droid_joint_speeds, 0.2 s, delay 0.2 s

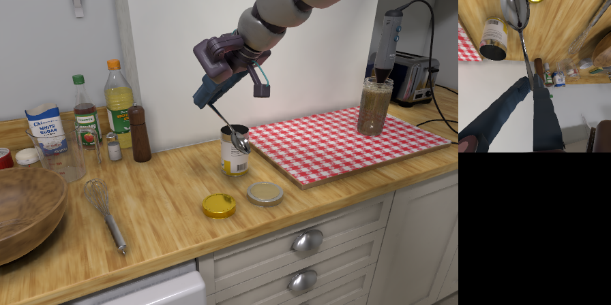R joints 17 14 1 17 -12 8 13, 784 -274 244, 64 -29 -71, 40 92 -1, 11. Torso joints 237. Camera 467 406 493, 31 -83 -46, -94 -34 -1

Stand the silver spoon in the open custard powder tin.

[0.76, -0.01, -0.60, 0.16, 0.84, -0.61, 0.10, 1.00, -0.005]
